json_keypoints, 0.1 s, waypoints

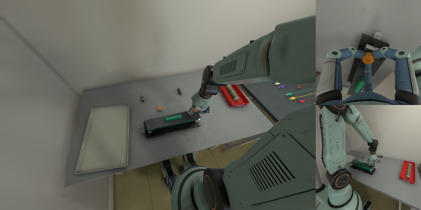R 295 -84 79, 0 1 -100, -99 15 0, 20, tips 0 -18 131, 15 9 131, -16 9 132. Base. Head -14 56. Camera 51 193 591, 54 -14 -83, -24 -97 0
{"arm": {"points": [294.7, -84.8, 198.7, 314.9, -87.0, 78.7, 275.5, -80.8, 78.6], "thumb": [0.0, -17.7, 131.2], "index": [15.5, 8.9, 131.5], "middle": [-16.2, 8.6, 131.6]}, "base": [0.0, 0.0, 0.000], "head": [-0.245, 0.978]}

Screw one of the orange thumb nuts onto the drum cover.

{"arm": {"points": [295.5, -85.5, 200.0, 309.0, -86.4, 80.0, 282.3, -82.5, 80.0], "thumb": [0.0, -18.8, 131.2], "index": [16.5, 8.9, 131.5], "middle": [-17.2, 8.6, 131.6]}, "base": [0.5, -0.1, 0.000], "head": [-0.241, 0.967]}
